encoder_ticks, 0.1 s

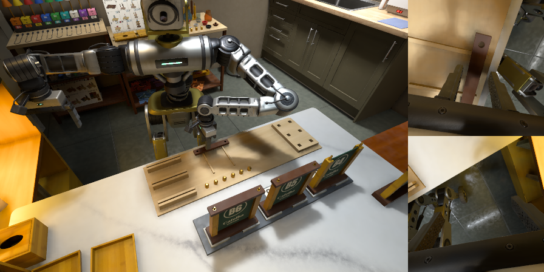R joints 109 103 -86 131 -78 110 -150, 249 -400 1032, 0 0 -100, 0 -100 0, 110. L joints 64 38 -103 140 -125 88 30, 212 105 813, 0 -1 -100, -97 -26 0, 42. Torso joints 400. Base. Camera 854 4 1512, -70 10 -71, 16 99 -1
3283,3218,1074,3533,1160,3296,337,110,2780,2475,879,3639,627,3048,2393,42,400,0,0,2048

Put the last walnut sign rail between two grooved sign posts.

3283,3218,1074,3533,1160,3296,338,110,2777,2475,877,3636,623,3046,2392,42,400,0,0,2048
